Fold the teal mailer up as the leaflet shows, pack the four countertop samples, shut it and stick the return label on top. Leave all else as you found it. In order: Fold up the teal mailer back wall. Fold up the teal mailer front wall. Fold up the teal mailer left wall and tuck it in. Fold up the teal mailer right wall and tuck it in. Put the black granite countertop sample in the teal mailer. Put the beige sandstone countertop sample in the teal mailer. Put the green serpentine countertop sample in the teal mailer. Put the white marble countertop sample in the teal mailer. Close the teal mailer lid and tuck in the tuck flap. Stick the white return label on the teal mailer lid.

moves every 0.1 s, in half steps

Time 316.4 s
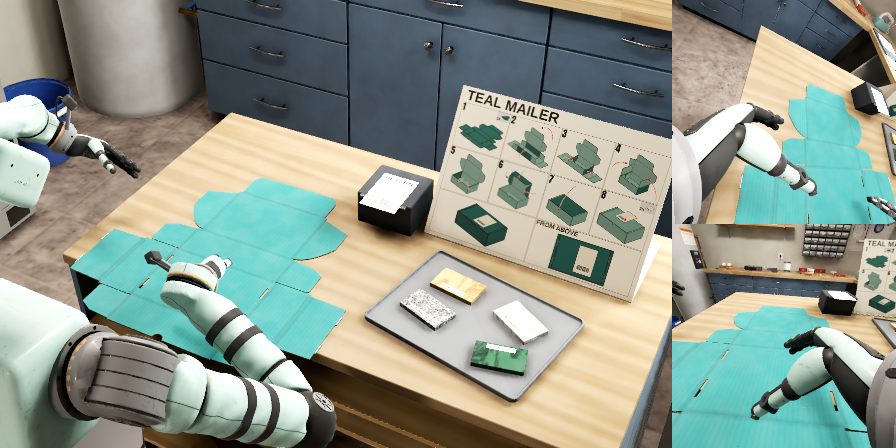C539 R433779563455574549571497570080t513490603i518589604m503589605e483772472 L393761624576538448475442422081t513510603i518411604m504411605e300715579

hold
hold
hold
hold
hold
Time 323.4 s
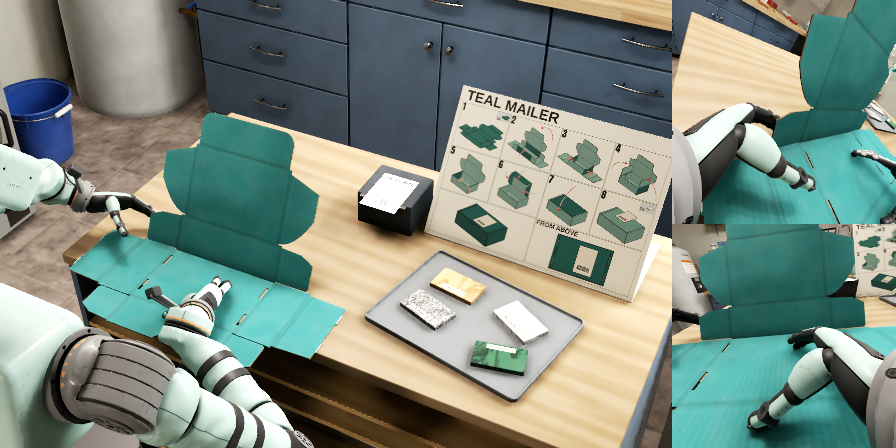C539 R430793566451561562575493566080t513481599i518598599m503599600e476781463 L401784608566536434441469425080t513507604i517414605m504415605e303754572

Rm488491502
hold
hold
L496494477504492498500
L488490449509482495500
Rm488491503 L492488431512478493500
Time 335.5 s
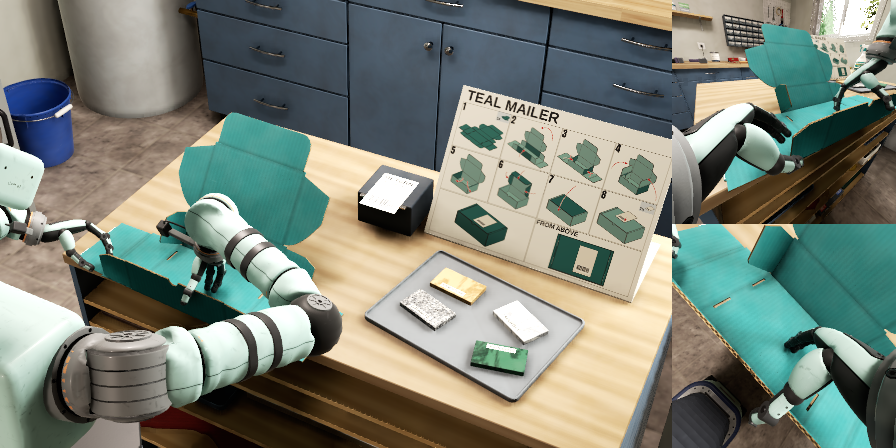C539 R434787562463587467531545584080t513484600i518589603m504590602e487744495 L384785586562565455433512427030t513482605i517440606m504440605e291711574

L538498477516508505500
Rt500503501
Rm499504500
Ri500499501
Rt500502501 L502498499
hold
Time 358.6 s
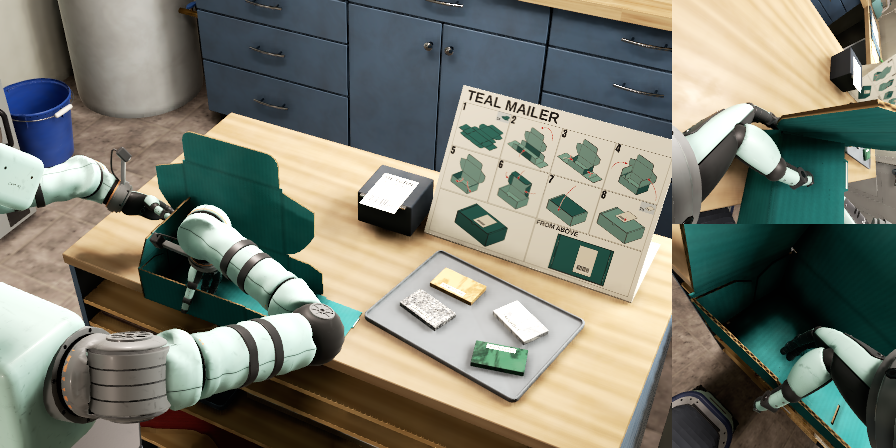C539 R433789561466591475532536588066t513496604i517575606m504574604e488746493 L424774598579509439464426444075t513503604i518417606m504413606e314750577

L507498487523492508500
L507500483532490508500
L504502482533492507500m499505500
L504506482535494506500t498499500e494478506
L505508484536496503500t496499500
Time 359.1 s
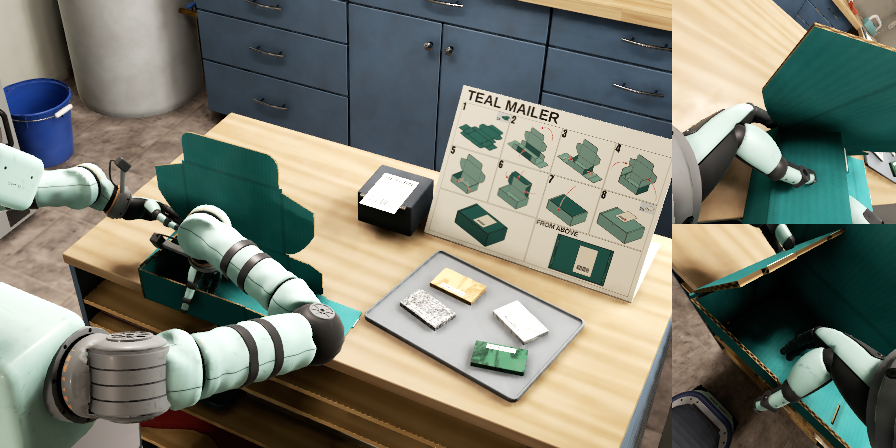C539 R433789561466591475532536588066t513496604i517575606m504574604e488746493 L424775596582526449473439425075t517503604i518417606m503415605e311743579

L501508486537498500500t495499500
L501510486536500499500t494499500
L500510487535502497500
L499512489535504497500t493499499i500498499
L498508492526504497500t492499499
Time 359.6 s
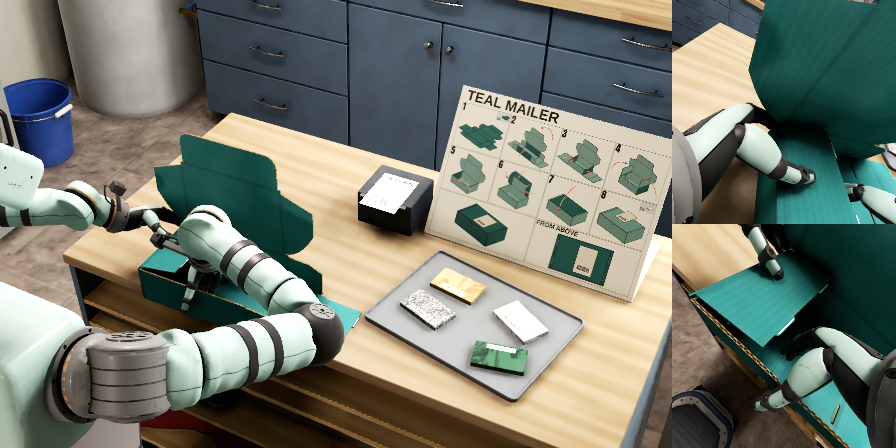C539 R433789561466591475532536588066t513496604i517575606m504573604e488746493 L424778593583541461472470409075t517502604i518414605m503416605e309750576

L499504494m500502500
Lt492499500
Li500501500m500501501
Li500502499m500500501
Lt493500499
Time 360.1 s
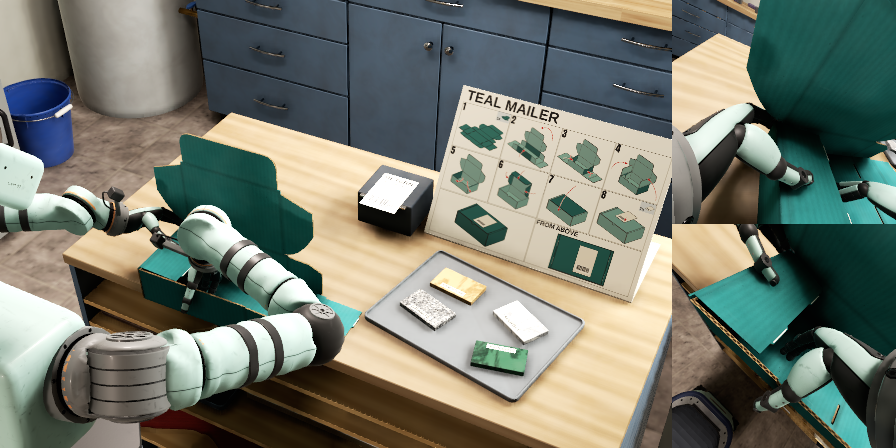C539 R433789561466591475532536588066t513495604i517575606m504573604e488746493 L424779593583542462471474408074t514502604i518413605m503416606e309751575

Lt493500499m500500499
Li500499500m500500499
Li500499501
Lt496501500
hold
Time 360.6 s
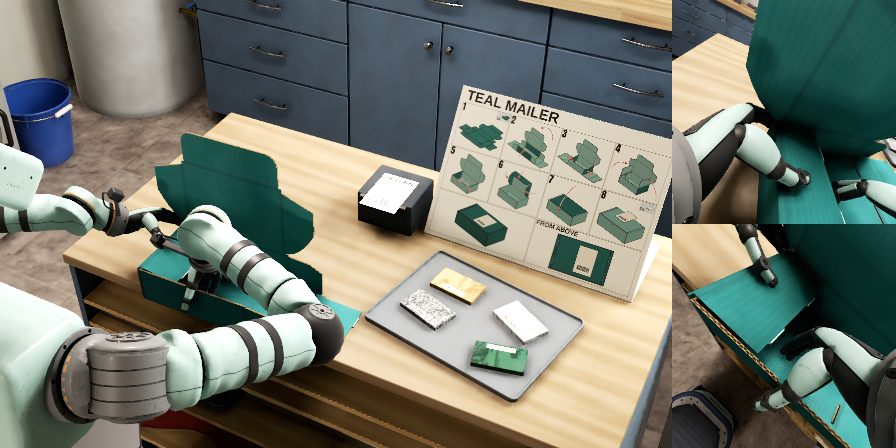C539 R433789561466591475532536588066t513495604i517575606m504573604e488746493 L424779593583542462471474408074t511501604i518413605m503414605e309751575

Lt497501500
hold
Li500502501
hold
Lt498501500m500501501
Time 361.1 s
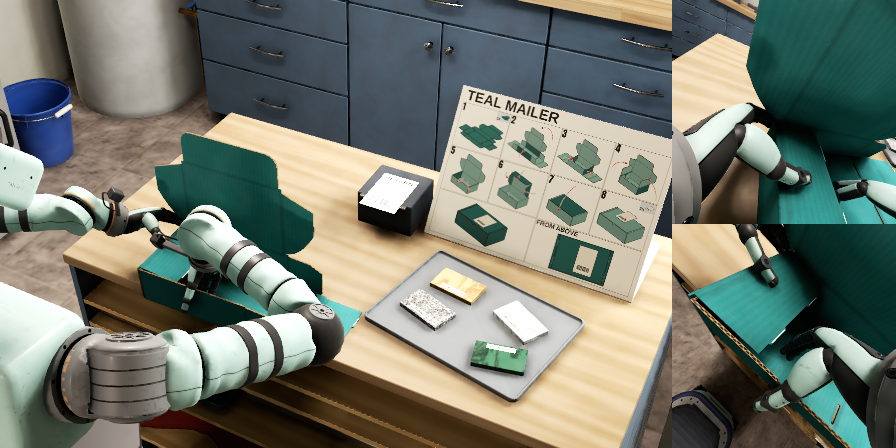C539 R433789561466591475532536588066t513495604i517575606m504573604e488746493 L424779593583542462471474408075t512501604i518412605m503415605e309751575

Li500504501
L501502497
Lt497501499i499504501
Lt497501499i499503501
hold
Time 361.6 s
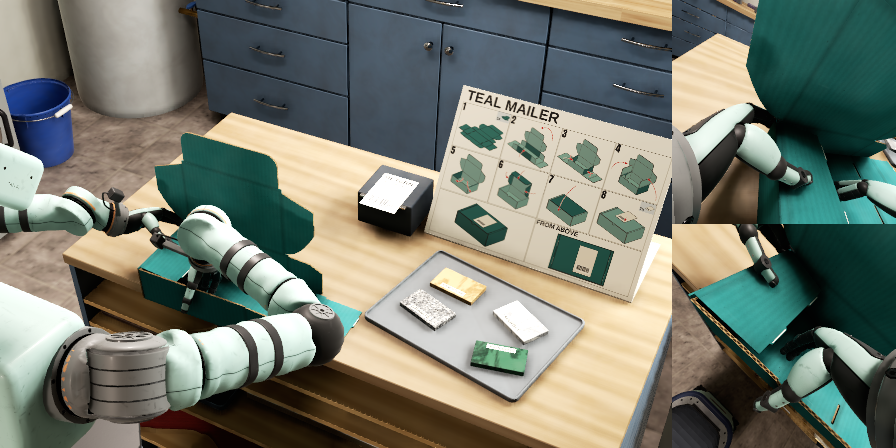C539 R433789561466591475532536588066t513495604i517575606m504573604e488746493 L424779593583542462471475408075t513502604i518413605m503415606e309751575

hold
hold
Lt497500500i500505501m500500499
hold
Li500505501
hold
Li499502501
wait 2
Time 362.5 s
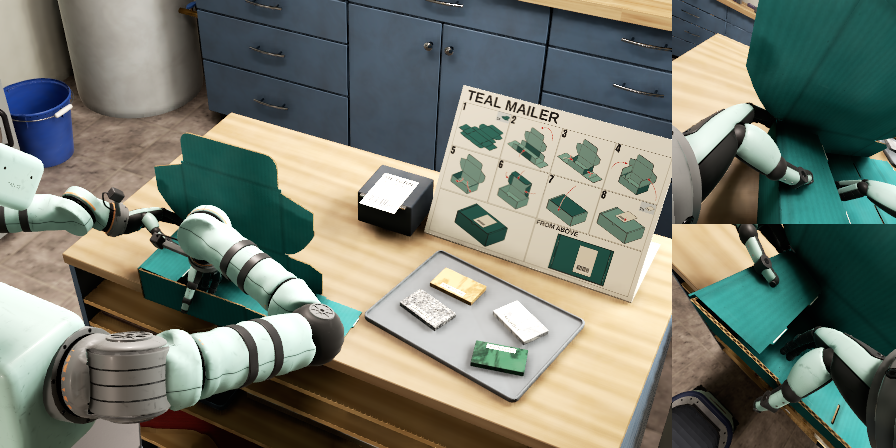C539 R433789561466591475532536588066t513495604i517575606m504573604e488746493 L424779593583542462471474408075t514502604i518413605m503415605e309751575

Lt496500500
hold
Li500505501
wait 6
Lt496501499i500502501m500500501
Li500501500
Lt495500499
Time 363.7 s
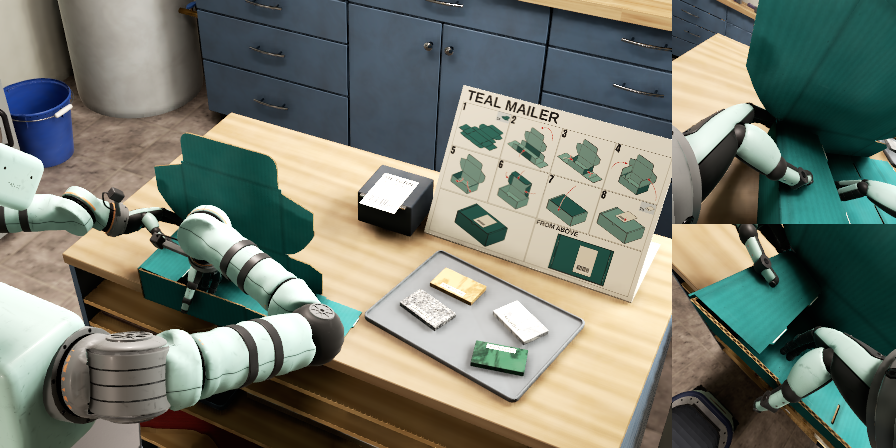C539 R433789561466591475532536588066t513495604i517575606m504573604e488746493 L424779593583542462471474408075t514502604i518415605m503414606e309751575

Lt496499500
hold
Lt496500500
Li499501501
hold
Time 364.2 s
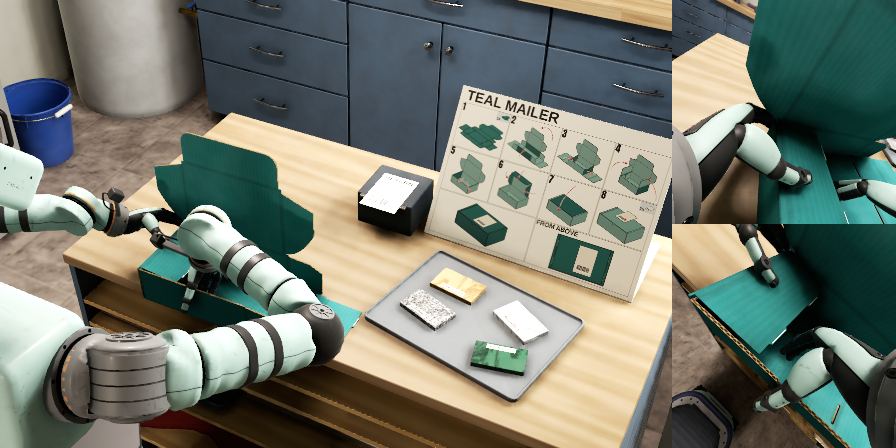C539 R433789561466591475532536588066t513495604i517575606m504573604e488746493 L424779593583542462471474408075t513501604i518414605m503414606e309751575

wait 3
Li500504501
hold
Li500505501
Lt497500500
L498500501504494507500i500503501
L493500504508484519500
L489498506507476526500
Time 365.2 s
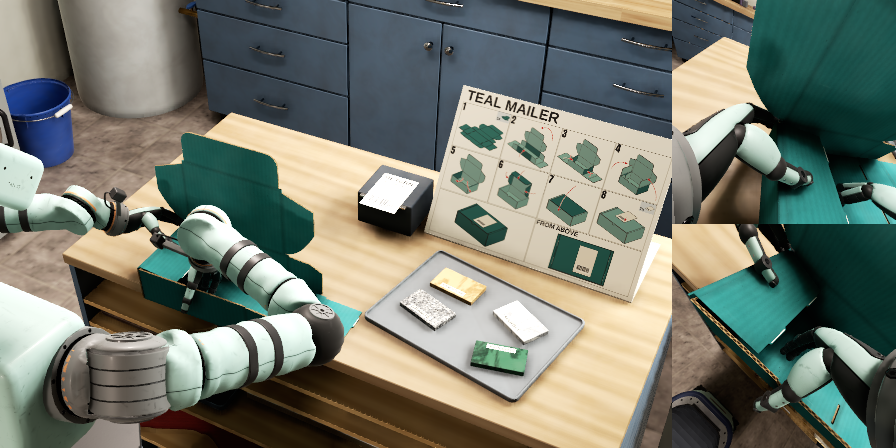C539 R433789561466591475532536588066t513495604i517575606m504573604e488746493 L424779593582548468477475406075t513502604i518415606m503414606e309752575

L489496506508472527500e523496508
L491496505508472527500t497499499i500501500
L493494504506472528500
L495496503505478522500i500498499
L498498501504490511500i500497499
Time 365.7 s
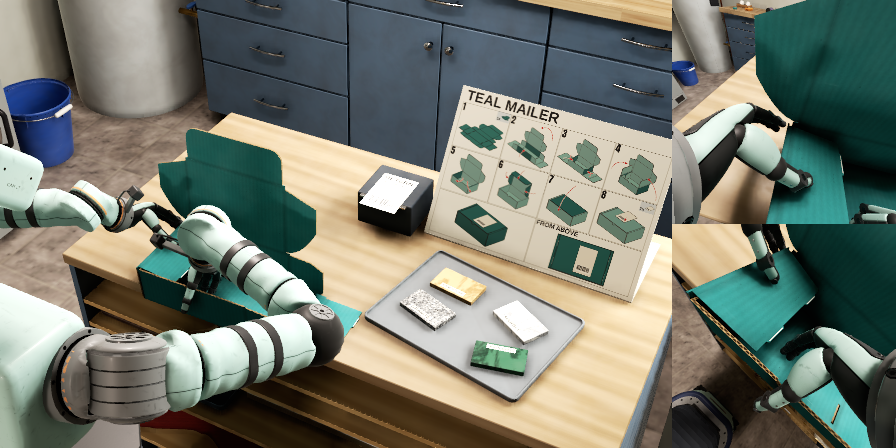C539 R433789561466591475532536588067t513495604i517576606m504574604e488746493 L421778595573567490507479403075t513504603i518417606m503414606e316750577

hold
R501510497 L500500500t498498500
hold
hold
hold
hold
hold
hold
Lt498499500
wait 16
Lt498499500
hold
hold
hold
hold
hold
hold
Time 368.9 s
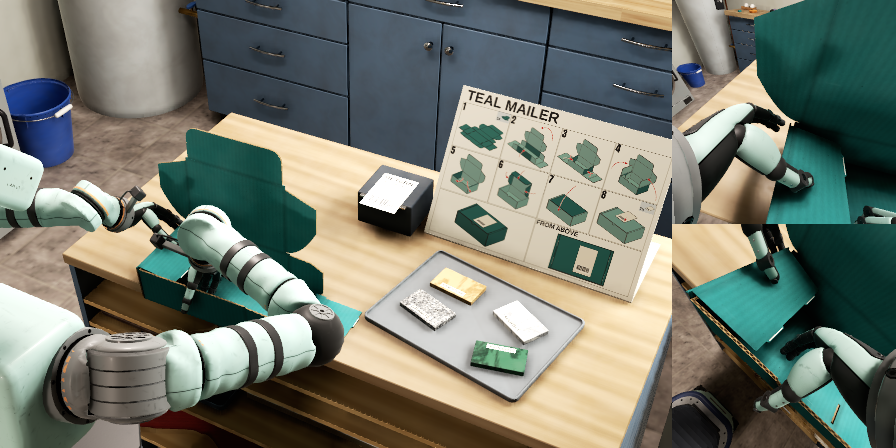C539 R433789561466591475532536588067t513495604i517576606m504574604e488746493 L420778595572569491508479402077t513504603i518415605m503414606e317750577

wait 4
Lt498498500
L497498490510494497500t499489502i500507500m500504499
L492492473532484492500t499490501i500512500m500510499e502564470
L489486463547484486500t499492501m500511500e500600445
L489484463554494482500t498494500i500501500m500501500e489600433
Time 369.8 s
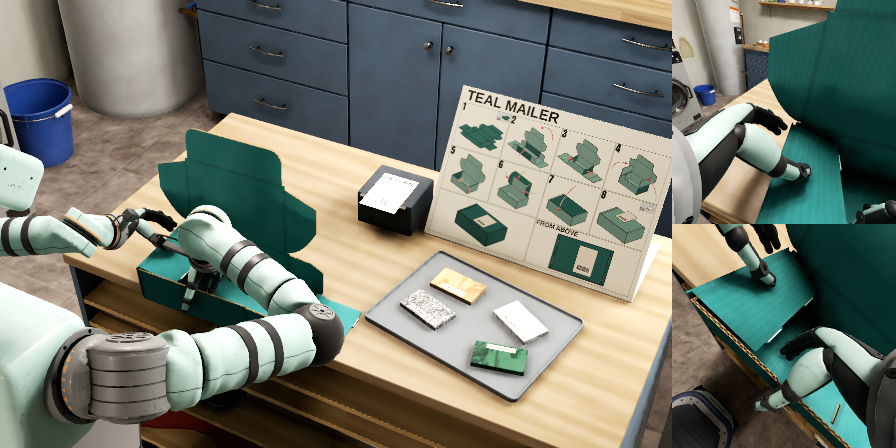C539 R433789561466591475532536588066t513495604i517576606m504574604e488746493 L419776590577562513515502401057t515494605i518426605m503424605e317761571

L493486467551514486500t498482498i500509500m500504500e469564448
L498490471542534493500t499471494i499518499m500508499e451504486
L503492480530548504500t499474495i500519498m500511499
L507494487513552516500t497516501i500494500m500501500
L511498492500550525500t496531503
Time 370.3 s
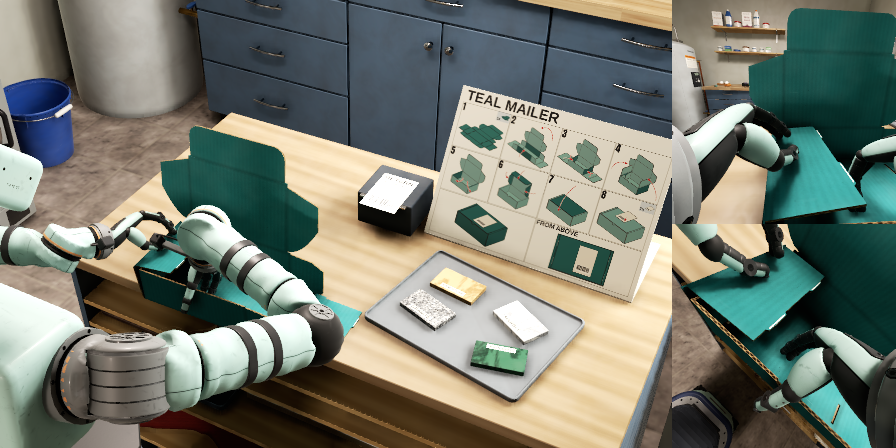C539 R433789561466591475532536588066t513495604i517576606m504574604e488746493 L419774584579561500479528406029t516474602i517435605m503430605e307760570

L515502494491548534500t496537502e503384555
L515506494484544541500t494529498e521372555
L512508493477538545500t492522497
L508506498474534544500t492516497
L504496507475536541500t497491501i500506500m499504500
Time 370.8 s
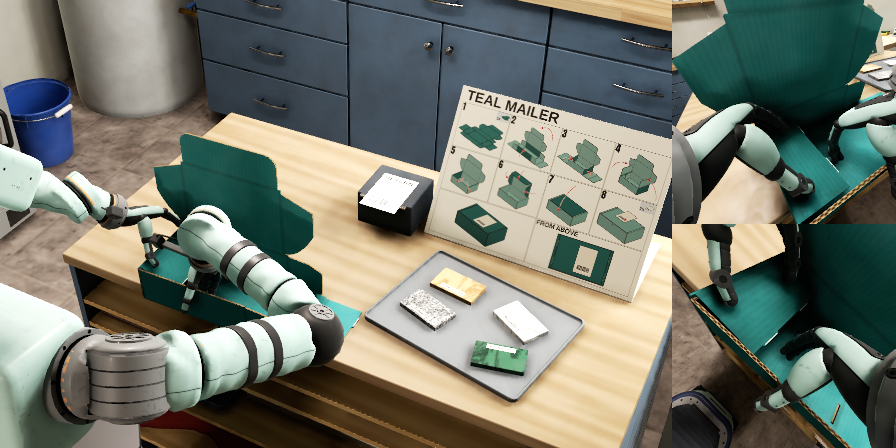C539 R433789561466591475532536588066t513495604i517576606m504574604e488746493 L421776582546581463441496419071t511510602i517427605m505425604e313728582

L500490512481538536500t502467501i500515499m498509500e545414512
L498490513491540525500t504452496i500524496m498514499
L496494509504542516500t504459492i500520496m498514498
L495498507518546508500t500513500i500486501m498496501
L493504504528540496500m498490502
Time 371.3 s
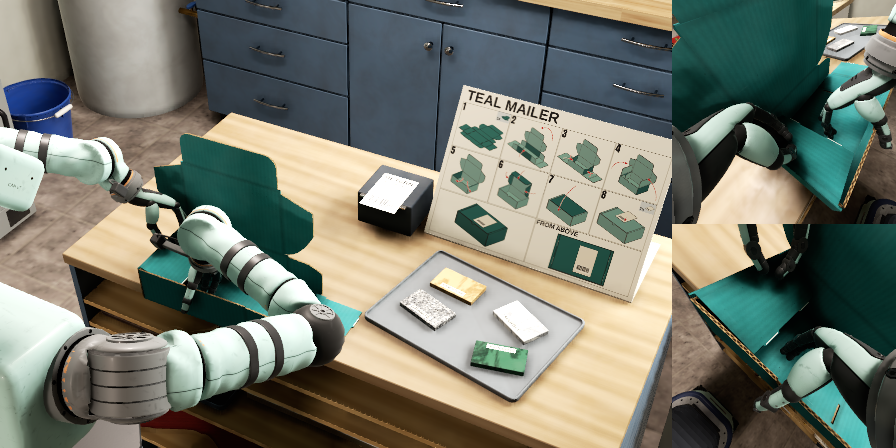C539 R433789561466591475532536588066t513495604i517576606m504574604e488746493 L419775584515588455416487447024t514475603i518440605m504435604e322717584

L492510502534528484500i500480502m498487502
L496518500532518480500m498488501
L499532494522512490500t496510500m499492500
L504546491512506505500t493511500m500498500
L507558492507500521500t490514501m501503500
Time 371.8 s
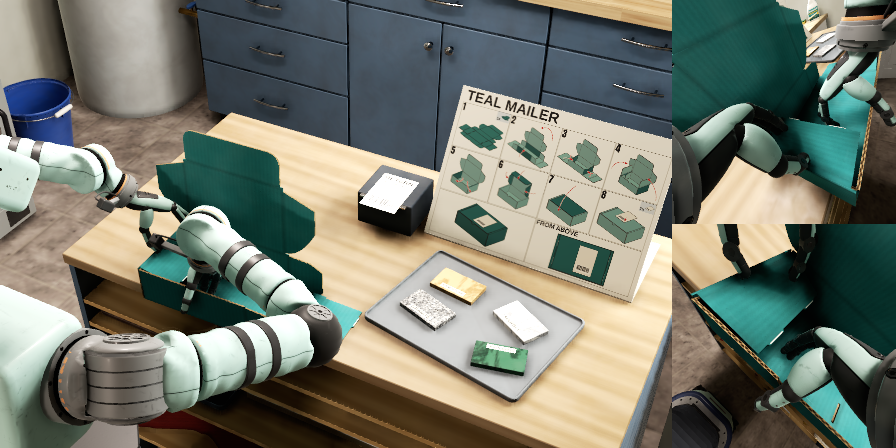C539 R433789560466591476532536588067t513496604i517577606m504575604e488747493 L419775585518594471410504457048t522485602i518427605m503422605e319720584

L505558497506498524500t488516502m501505500
R505502504500500500500t500502500i501500499m500505501 L505502504500500500500t487518502m501505500
Lt485519501m500505500
R501500502 Lt483518499
L492508498t483513498
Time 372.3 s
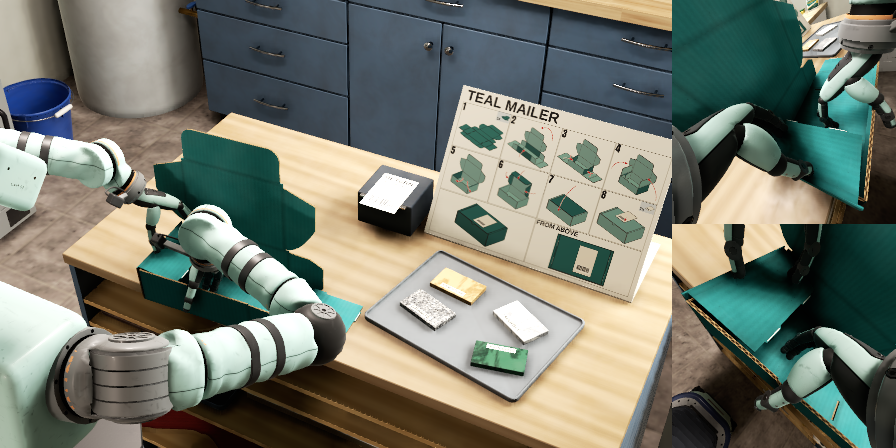C539 R434789561467591476532535588066t513497604i518577605m505575604e488746493 L421775585512595470410498456055t518495605i518427605m504428605e322718584

Lt482512497
Rt500491498i500514498m499515500 Lt482512496
Lt484511495
Lt484511495
Rt500502501i500497501m498506501 Lt485510495m500499500
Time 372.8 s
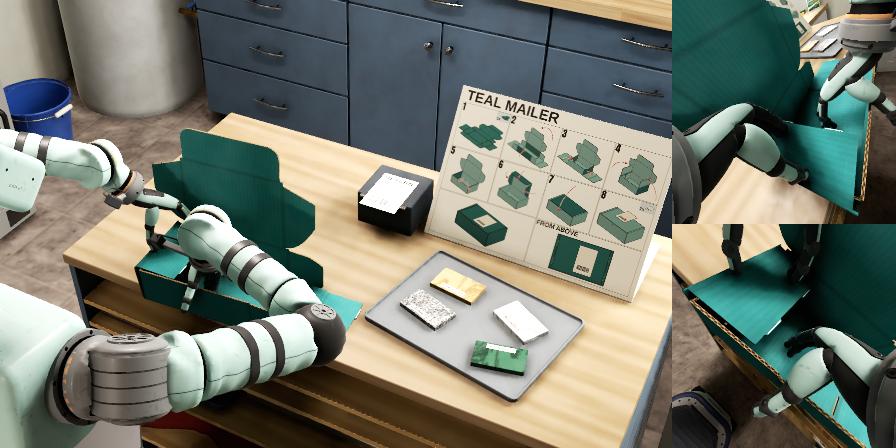C539 R433789561467591476532535588080t513490603i518590603m505580605e488746493 L421774585513595471410499456056t512496605i518427605m503428605e322718584

Rt500499500i500500501m498513500
Rt500498499i500502500m497516499 Lt487513495i500496500m500495500
R500508500m497519498 L491512500496496505500t487517495i500492500m500490501
R500510500m497521497 L490510499490490515500m500488501
R500512500m497521497 L490508499487488518500m499489501
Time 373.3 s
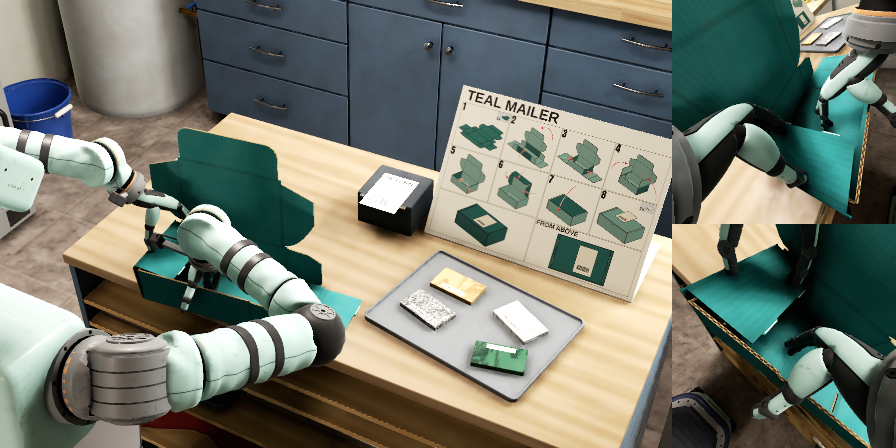C539 R433788561467592477532534588080t513488602i518591603m505584605e488746493 L420775584508594467413490451069t507502604i518420605m505421605e323717584

R500516500t500499500m496521496 L489506497486490521500t491517494m499491500
Rm495522496 L493502499491502516500t505500501
Rm495524495 L497502506496518514500t511491504m497499500
Rm496525495 L497504511502532508500t511490504m497502500
Rm496526494 L496506514507540501500m497503501
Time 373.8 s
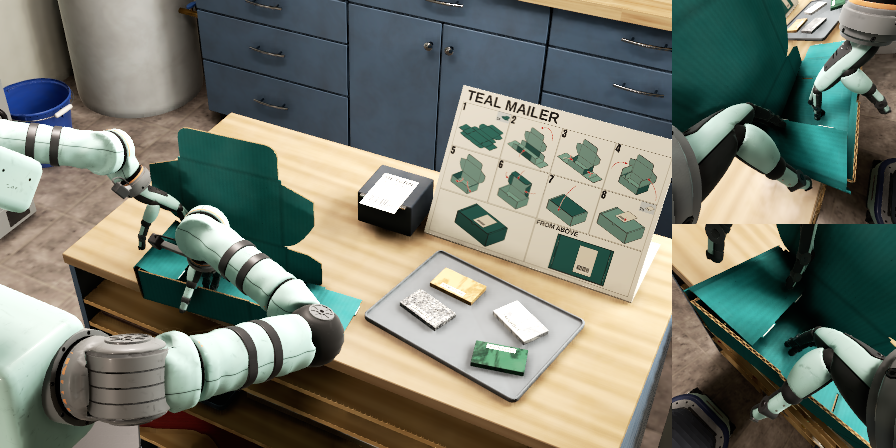C539 R433788561468592478532533589080t513487602i518591603m504585605e488746493 L418775585493593464409480464075t511504604i518419605m504414605e327716584

Rm496528493 L493508513514540492500t503497501m497504501
L492512511517536481500m497505501
Rm495529492 L492520507518524470500
R503518501m495529491 L493528504516512462500m498505500
Rm495529491 L493522504510504472500m499505500
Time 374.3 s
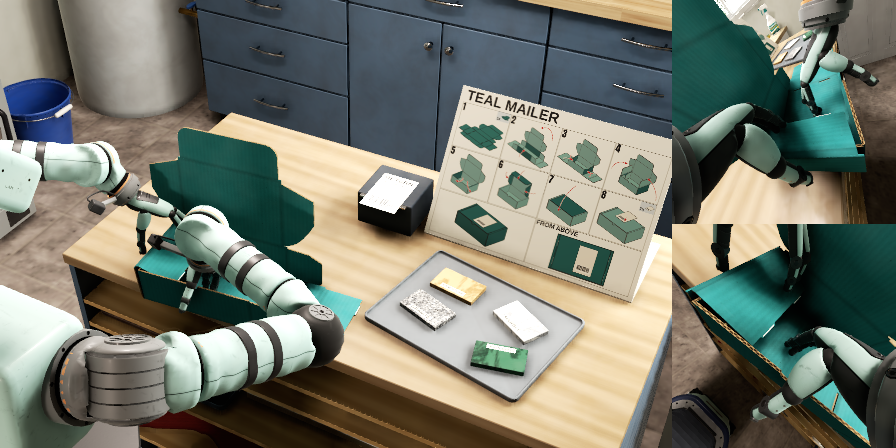C539 R433788561468592478532533589080t513487602i518591603m504586605e488746493 L417778586508597478401505485071t513502605i518419605m503417605e319726584

Rm495530490
Lm499506501
Rm496528490
Lt500499500i500502500m500505501
Rm496529490 L504506503495498503500t500496500i500505500m501506500
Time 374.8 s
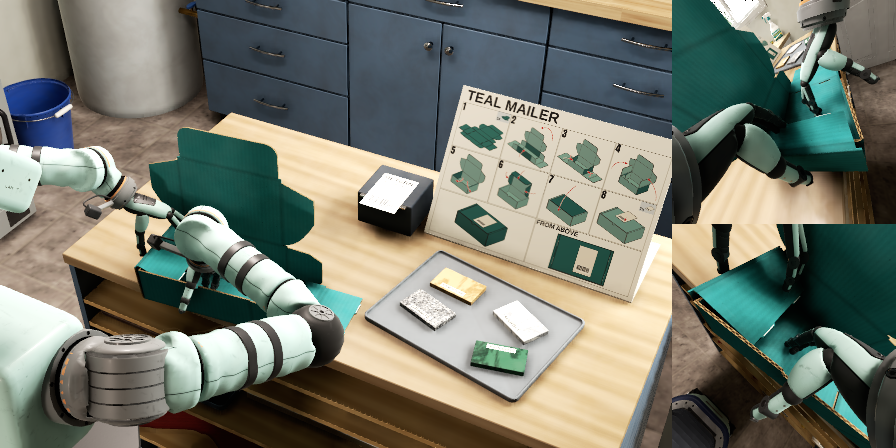C539 R433788561468592478533533589080t513488602i518591603m503588604e488746493 L416779586513597480402510485071t513502605i518420605m502417605e317728583

L508506502491496505500i500505500m501505500
L510506501491494505500t500496500i500505500m501505500
L509506500491494505500t500496500m500506500
L509508500492496507500i500502500
Rm496529490 L509508500496496509500t500497500m500506501
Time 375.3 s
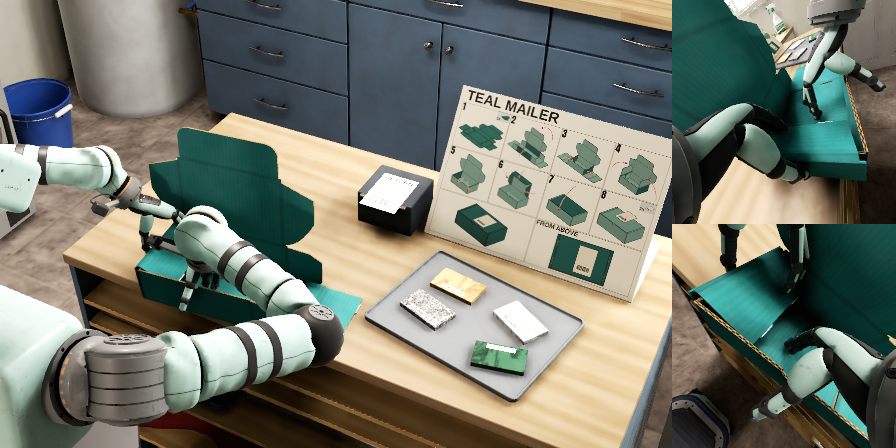C539 R433788561468592478533533589080t513488602i518591603m503588604e488746493 L418780586511596474402506481060t513496605i518426605m503421605e320728583

L508508498499496510500m500506501
Rm496529489 L508510498500494509500t501491500i500507500m500504500e513484502
L506510499502494508500t501477498i500515499m500507499
Rm496523491 L505510497503496510500t502475497i500516498m500507499
Rm496522492 L506512499503494510500t502476496i500513498m500510499
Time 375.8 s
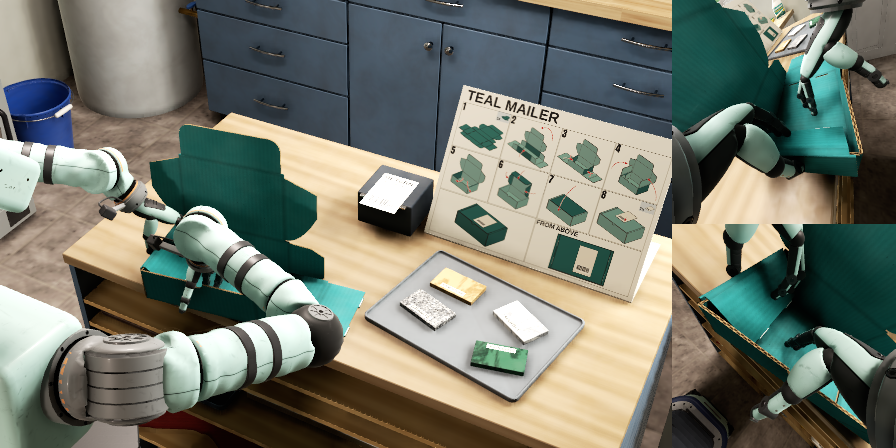C539 R433788561469593479533532589080t513487602i518591603m501602600e488746493 L418782585503597476403497476040t510486604i518441604m504426605e323724584

Rm498517494 L509514500503494510500t504484497m500510499
Rm499509498 Lt504492499i500500501m500507500
Rm500502501 Lt504498500i500496501m499503500
Rm500498502 Lt504500500i500494501m499501500
Rm500494504 Lt504500501i500495501m499499501
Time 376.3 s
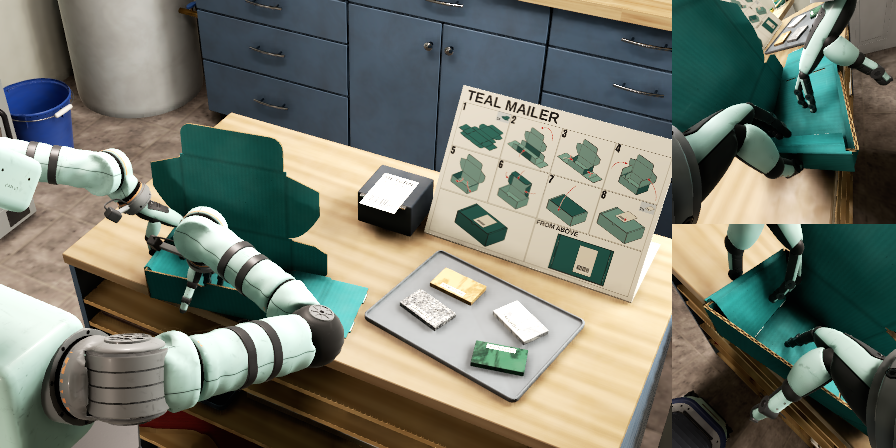C539 R433788561469593480534531589080t513487602i518591603m502610598e488746493 L419783585500597477404494474038t510486604i518440605m503432604e325723584

Rm500490506 Lm500500501
Rm500487507 L501508497505510504500t505489499i500504499m500503500
Rm500485507 L499510494510522510500t505477495i500512497m500507498
Rm500482508 L498510492513530511500t504472492i500515496m500510498
Rm500479508 L500510491515534510500m500510498
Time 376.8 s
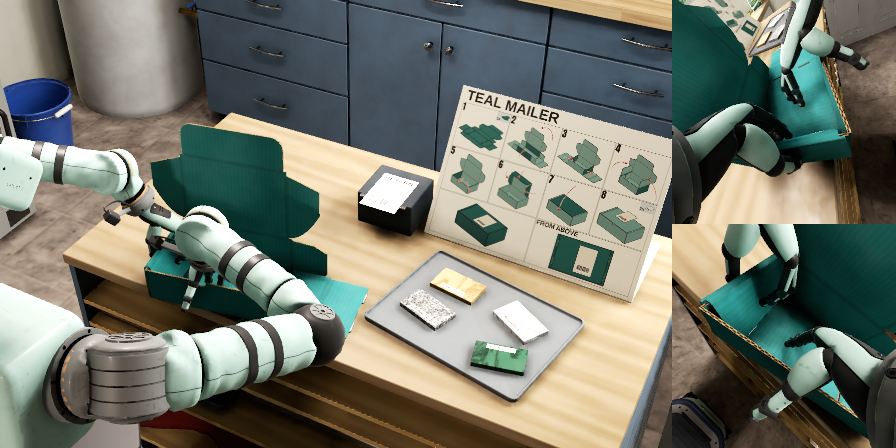C539 R434788562469593480534530589080t513487602i518591603m503607599e488746493 L418785584491598485401489491025t513480603i518447603m504437604e328723584

Rm500476508 L501510493514534508500t503473491i499512496m500511498
Rm501474508 L503512494513534507500t503475492i499512497m500508499
Rm501471507 L504512491512534505500i499512496
Rm501469507 L500516491511534503500t502475491
Rm500468506 L499518494507530501500t502474491i500511496
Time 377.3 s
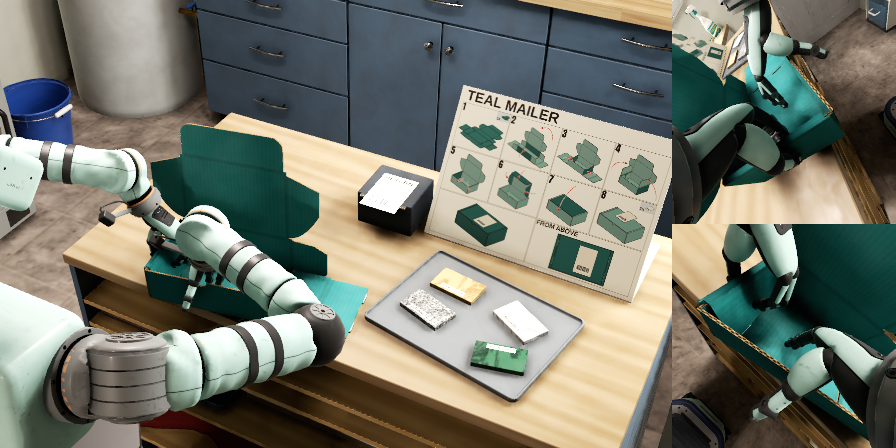C539 R434788562469593480534530589080t513487602i518591603m505596603e488746493 L418786584484599501403485520019t514478603i516449603m504445603e331724584

Rm499471505 L497518495505524502500
Rm498476503 L495520496503520501500
Rm498486502 L494522497501516502500
Rm498496501
Rm498504502 L495520498499504503500
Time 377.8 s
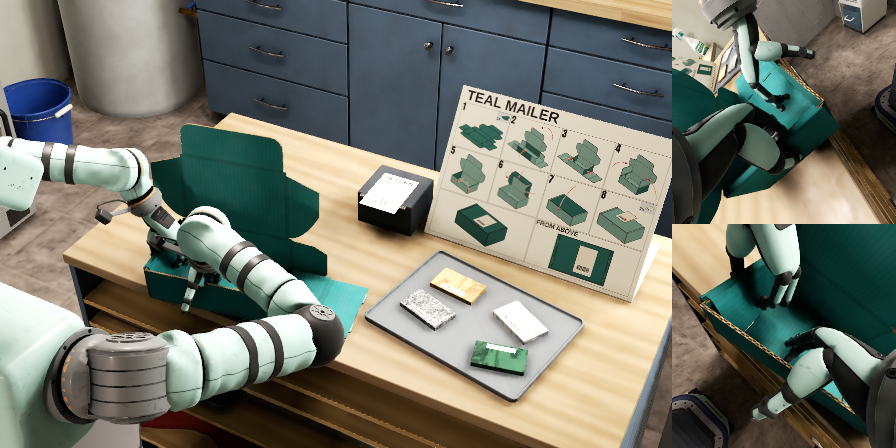C539 R433789561468592478533533589080t513488602i518592603m504571606e488747493 L417786584485599505406484531017t516477603i517448603m504446603e332726584

Rm498507502
Rm497511501 L496520497
Ri499498500m497515501
Rm497519500
Rm497523499
Rm498527497
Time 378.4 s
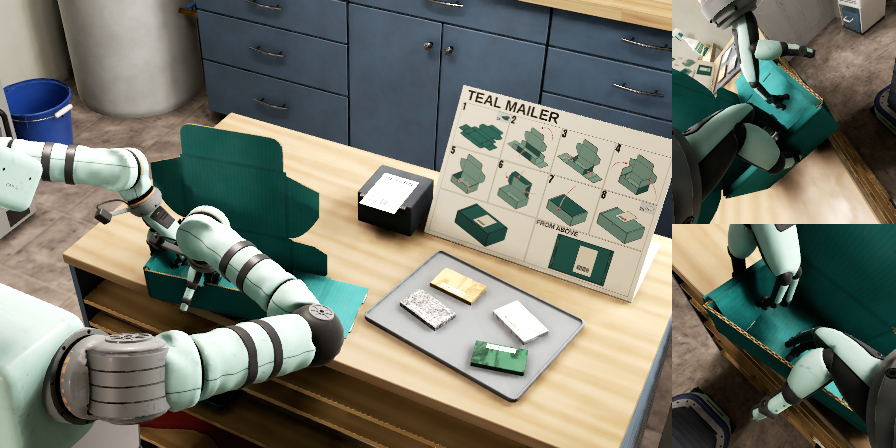C539 R433789561467592477532534588080t513487602i518591603m503573606e488746493 L417786584485599505406484532017t516477603i516448603m504446603e332726584

Rm498530496
Ri500501500m498533494 L496520497
Rm498535493
Rm498537491
Rm498538490
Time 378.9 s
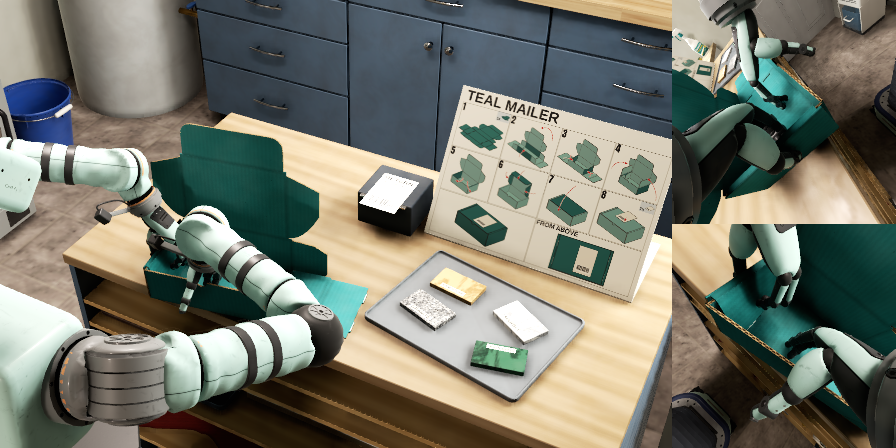C539 R433789560467592477533534588080t513487602i517591603m503580605e488746493 L417786584485599505406484532017t515476603i516448603m504446603e332726584

Rm498538488
Rm498537488 L497520499500502500500
L495518498497502495500
Rm498531489 L493514499494502489500
L494512501493502488500
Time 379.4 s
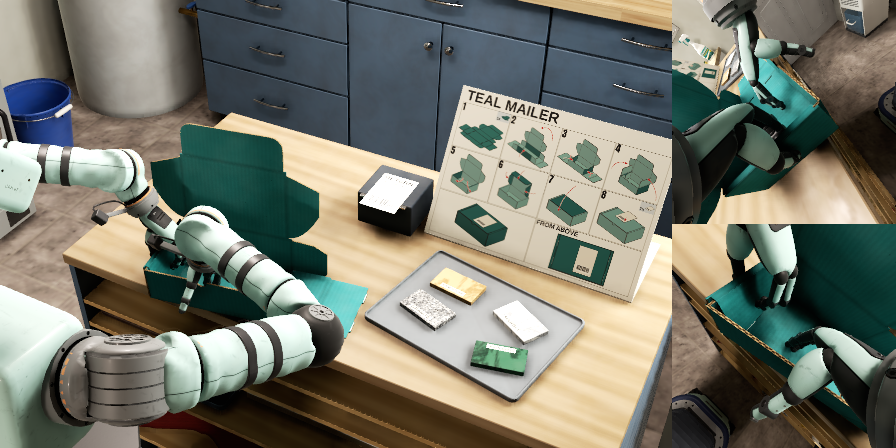C539 R433788561468592478533533589080t513487602i517591603m504594602e488746493 L417786584490599503406489532017t514475603i516447604m503445603e329727584

R504518503493500504500m497524491 L494510501494500485500
Rm497521492 L496508500494500485500
Rm496518493 L496504500494502485500
Rm496515495 L496502500494502485500t501481492i500516494m500504498
Rm496511497 L496500500494500485500t501478492i500520493m500508498
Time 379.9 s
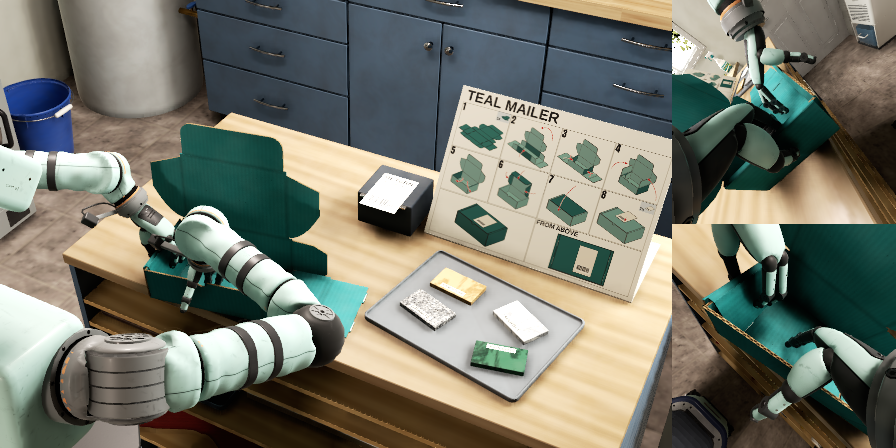C539 R433788561468592479533532589080t513487602i517591603m504604599e488746493 L416785584504600498405504532015t515472602i516445605m503443604e322732583

Rm496508499 L496498500494500485500
Rm497503501 L496496500494500485500
R498518496m497498503 L497496499497502490500
Rm498493505 Lt501480491i501521492m501508497
Rm499490506 L504496498499500498500
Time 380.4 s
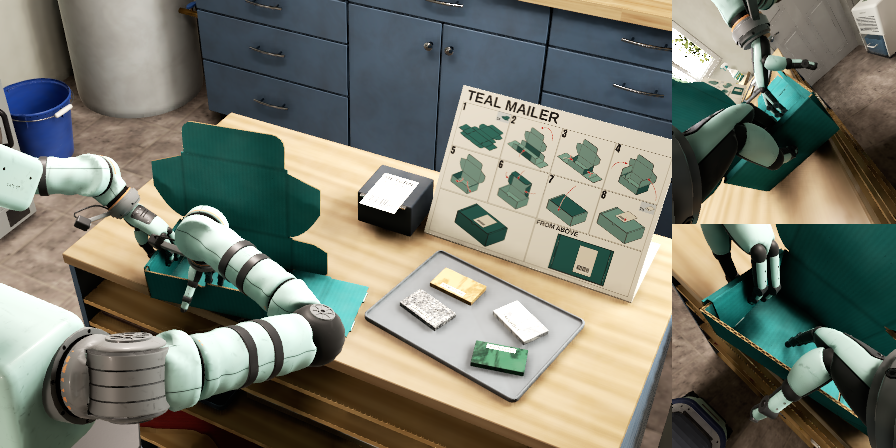C539 R433788562469593480534531589080t513487602i517591603m502609598e488746493 L415785584513599495406514532005t514467602i515451604m503449603e318735582

Rm499487507 Lt502481491m500506498
Rm499484507 Lt502480491m500504499
Rm499481507 L503494501499500494500
Rm500478508 L503492501497500490500
Rm500475507 L500492500497500490500
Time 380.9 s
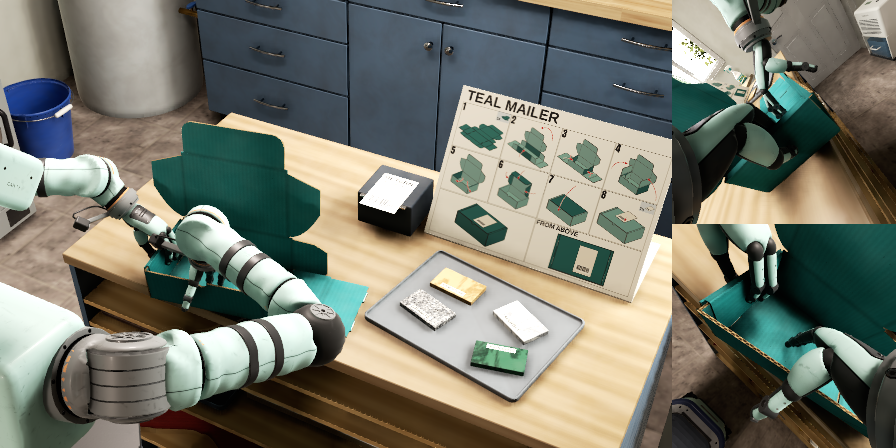C539 R434788562469593480534530589080t513487602i517591603m503607600e488746493 L415785584517598493407518532004t514468602i514452604m504451603e317737581

Rm500472507 L500490500498500488500
Rm500469507 L503488501498500488500
Rm500469506 L502486499497498490500
Rm499470505 L503488501498498492500
Rm499475503 L503488501
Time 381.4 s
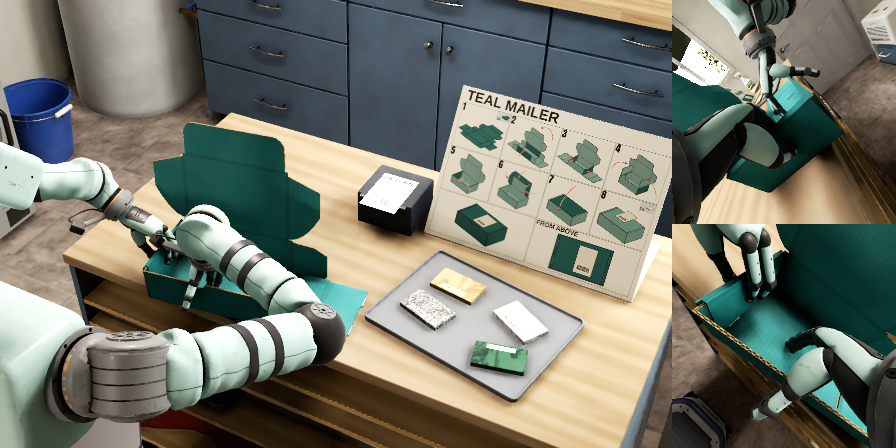C539 R434789562469593479533531589080t513487602i517591603m504585604e488746493 L415785584524596490409526531004t514468603i514452604m504450603e314740580

Rm498485502
Rm498495502
Rm499504502
Ri500498501m499508502
Ri500497501m500511501 Li503517492
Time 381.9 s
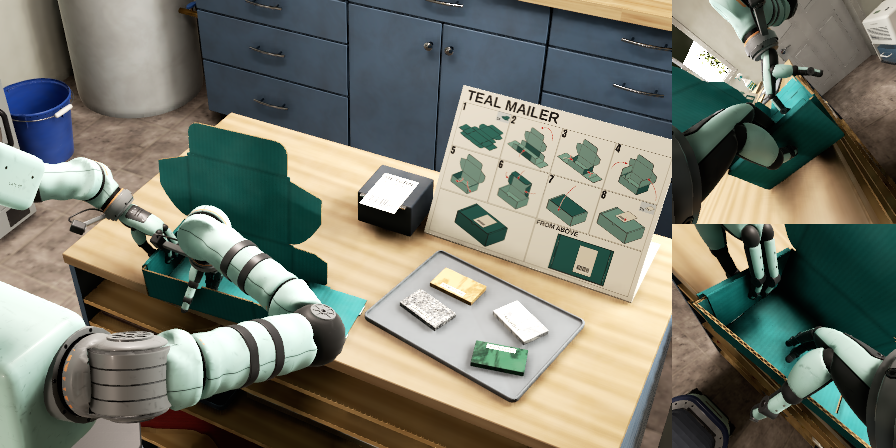C539 R434789562467592478533533589080t513488602i518593602m503571606e488746493 L415784584525596491409527531005t513468603i514452604m504450604e314740580

Rm500515501
Rm500519500
Ri500496502m500523499
Ri500495502m500527498
Rm500531496
Rm500534494
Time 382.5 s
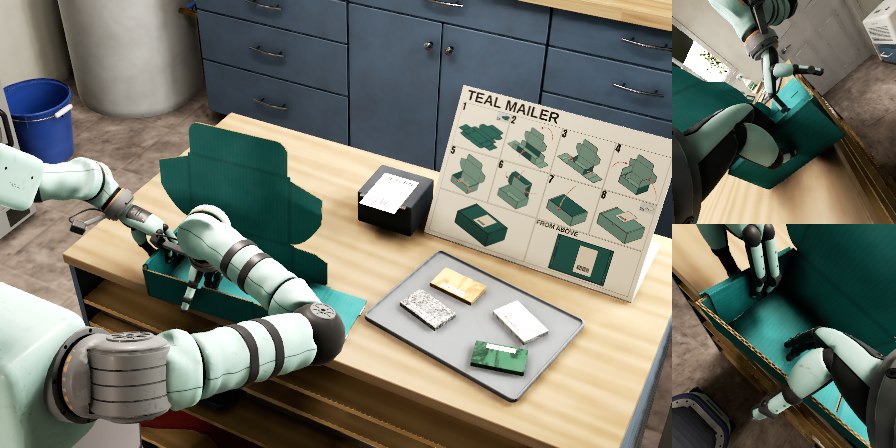C539 R433789561467592477533534588080t513487602i518590604m503574605e488746493 L415784584525596491409527531005t513468602i514452604m504449604e314740580

Rm500536493
Rm500538491
Ri500502499m500539489
Rm500540488
Rm500536488
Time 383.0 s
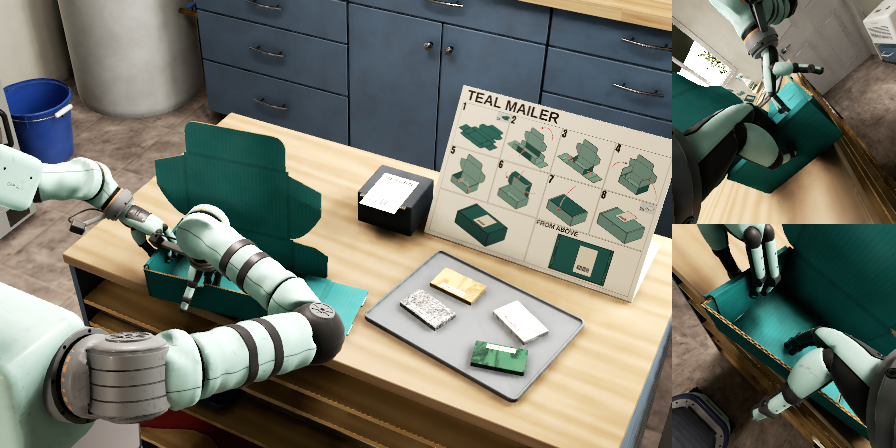C539 R433788561468592477533534588080t513487602i518590604m504587603e488746493 L415784584525596491409527531005t512469603i514452604m504450603e314740580

Rm500532489 L503492496501502506500t504476489i503519491m500506498e508482507
Ri500501500m499527490 L504494495506504515500
Rm499524491 L504496495509506520500
Rm498523492 L504498495507506521500
Rm498519494 L503500496507504521500
